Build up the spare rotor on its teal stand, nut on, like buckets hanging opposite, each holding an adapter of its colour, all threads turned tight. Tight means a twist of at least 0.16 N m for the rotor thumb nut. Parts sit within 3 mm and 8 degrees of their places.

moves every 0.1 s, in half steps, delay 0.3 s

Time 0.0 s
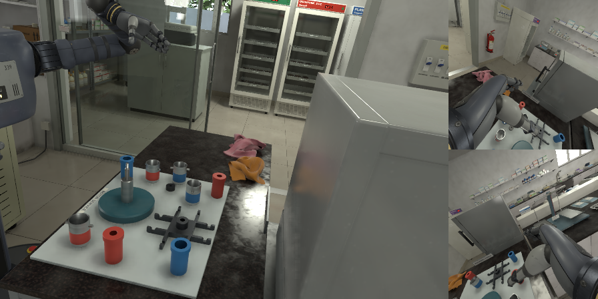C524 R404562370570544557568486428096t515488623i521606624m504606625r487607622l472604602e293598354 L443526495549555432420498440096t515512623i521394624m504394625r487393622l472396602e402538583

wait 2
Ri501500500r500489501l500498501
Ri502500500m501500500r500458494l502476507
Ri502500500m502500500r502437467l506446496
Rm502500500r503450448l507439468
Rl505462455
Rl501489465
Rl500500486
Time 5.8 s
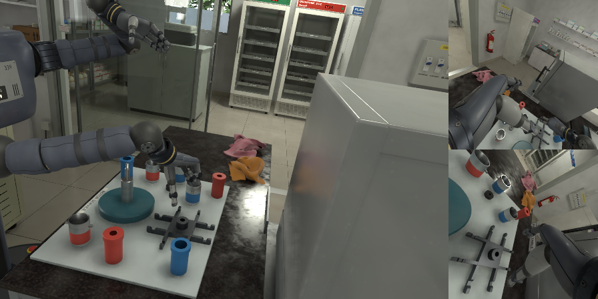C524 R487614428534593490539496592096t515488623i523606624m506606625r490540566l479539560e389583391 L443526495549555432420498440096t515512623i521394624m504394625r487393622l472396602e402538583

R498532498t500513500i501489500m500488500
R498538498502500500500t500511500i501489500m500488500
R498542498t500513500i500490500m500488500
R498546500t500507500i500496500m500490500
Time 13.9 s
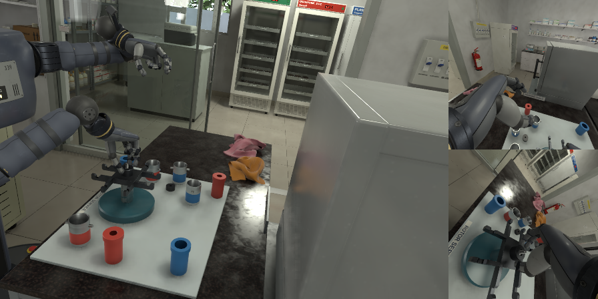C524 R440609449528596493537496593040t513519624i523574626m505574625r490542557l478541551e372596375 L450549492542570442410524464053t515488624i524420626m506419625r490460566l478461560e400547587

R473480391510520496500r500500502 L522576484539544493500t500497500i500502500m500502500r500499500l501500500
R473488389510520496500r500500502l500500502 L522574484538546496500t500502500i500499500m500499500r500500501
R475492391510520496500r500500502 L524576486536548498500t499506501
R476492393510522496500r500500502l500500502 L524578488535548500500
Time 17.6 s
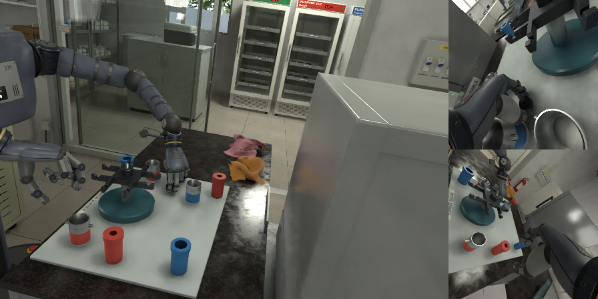C524 R425594384534594498570476567047t515516624i523577625m506577625r490540566l479540559e324584343 L469644482500600500462500593028t515476625i524433626m507433626r490460566l479461560e414573564

L500498500i497523492m499521491r500500497
L498484500r500500497l501500498
L498468500500498500500r500500497l501499498
L500452498500486500500r500500497l501499498
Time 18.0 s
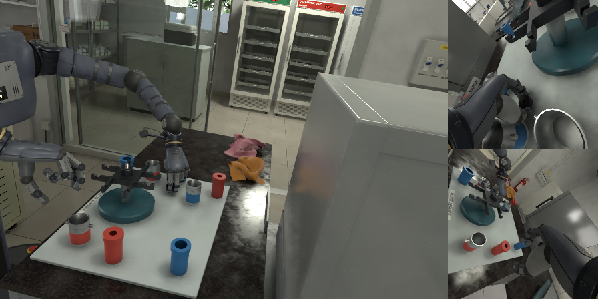C524 R425594384534594498570476567047t515516624i523577625m506577625r490540566l479540559e324584343 L469644482500600500462500593024t515472624i524432625m506432625r490460563l479460558e414573564

L499440496500472500500
L493436493500456500500r500499497l500500498
L490436490500444500500e503452506
L485440484500438502500l500500498
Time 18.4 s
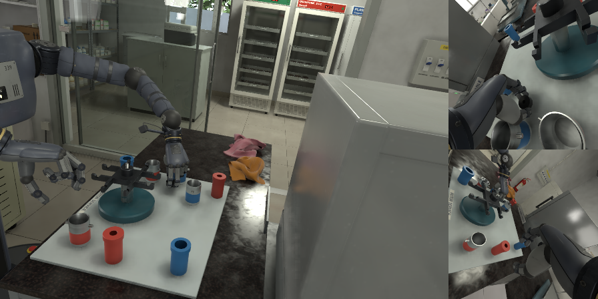C524 R425594384534594498570476567047t515516624i523577625m506577625r490540566l479540559e324584343 L469637482500600500458500591024t515472624i524433625m505433625r490460560l479460555e414570566

L484444480500436500500
L482452477500436500500r499499499l500499499
L479456473500436500500
L477460471500436500500e524480447
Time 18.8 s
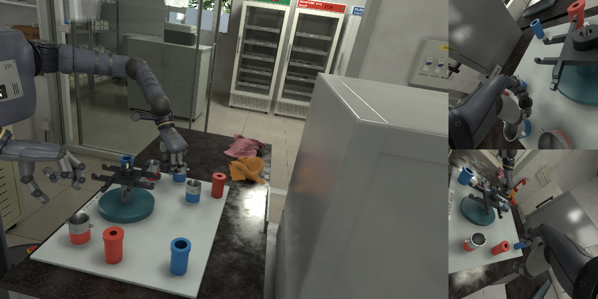C524 R425593384534594498570476567047t515516624i523577625m506577625r490540566l479540559e324583343 L467624480500600501427499568024t515472624i524433625m505433625r491459557l479460553e415560567

L472464468500436500500r500498499l500499499
L470470467500438502500
L470474465500438502500
L470476465500436500500
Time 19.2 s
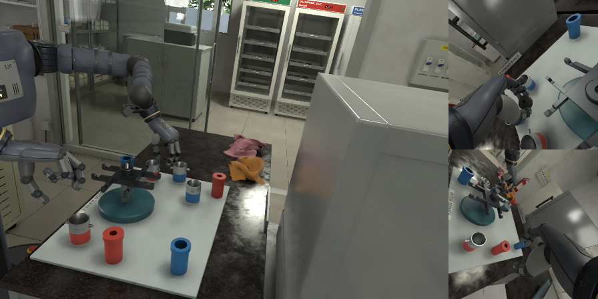C524 R425594384534594498570476567047t515516624i523577625m506577625r490540566l479540559e324583343 L462614474500600500403500526024t515472624i524433625m505433625r490458556l478459552e419557559

L467480463500436500500e515488406
Re498496498 L465482459500436502500e508466401
L462480458500438502500e499448401
L462478458502438502500e491446400
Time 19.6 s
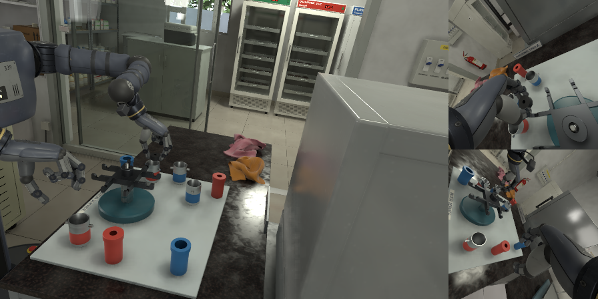C524 R425594384534594498570476567047t515516624i523577625m506577625r490540566l479540559e324583343 L456607467500600500403500478024t515472624i524433625m505433625r490457556l478458551e423555542

L462478458502440502500e482442406
L465482459500448500500e480460418
L468486465500456500500e483488436
L478500475500468500500e488504455
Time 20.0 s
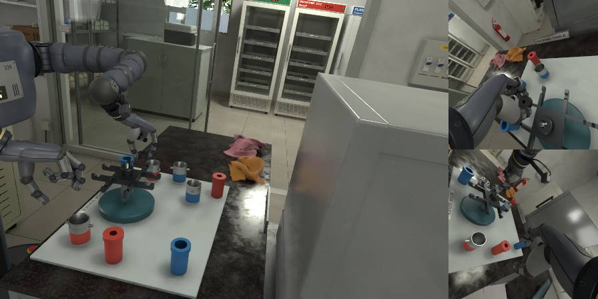C524 R425594383534594498570476567047t515516624i523577625m506577625r490540566l479540559e324583343 L448603458500600500424500435024t515472624i524433625m505433625r490457556l478458551e423546521

L487512484498478500500
L495512493498488500500
hold
hold
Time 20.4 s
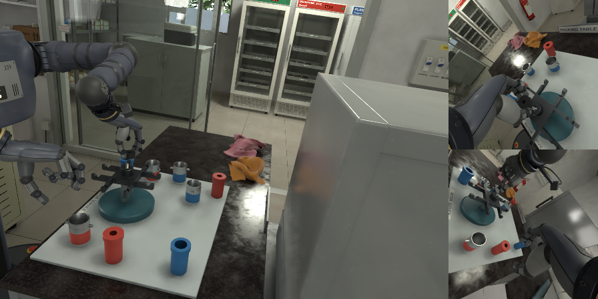C524 R425594383534594498570476567047t515516624i523577625m506577625r490540566l479540559e324583343 L441601450500600500450500413024t515472624i524433625m505433625r490457556l478458551e420541506

hold
L498502500500502500500t504461481
L498506500
L500508500
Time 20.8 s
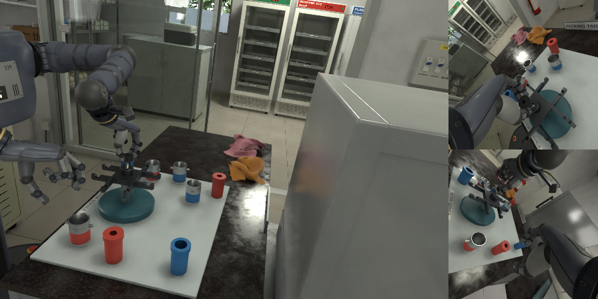C524 R425594384534594498570476567047t515516624i523577625m506577625r490540566l479540559e324583343 L440602449500600500455500411024t515472624i524433625m505433625r490457556l478458551e419543504

L500508500
L500508500
L498506500
L498508500
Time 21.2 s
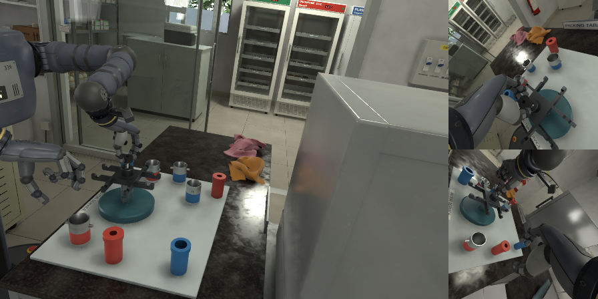C524 R425594383534594498570476567047t515516624i523577625m506577625r490540566l479540559e324583343 L440603449500600500454500411024t514472624i524433625m505433625r490457556l478458551e419543504

L500508502
hold
hold
hold
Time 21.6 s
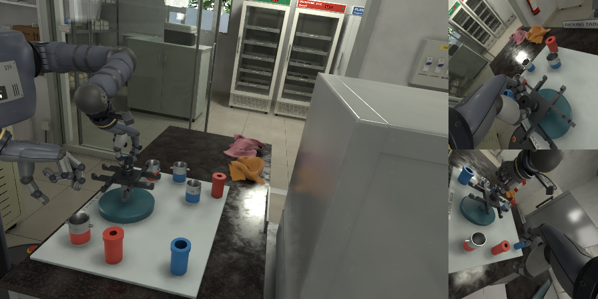C524 R425594383534594498570476567047t515516624i523577625m506577625r490540566l479540559e324583343 L440605449500600500454500411024t514472624i525433625m505433625r490457556l478458551e420544504

L498502502
L498504502t505461482i496523491
L498506500
L498508500
L498506502
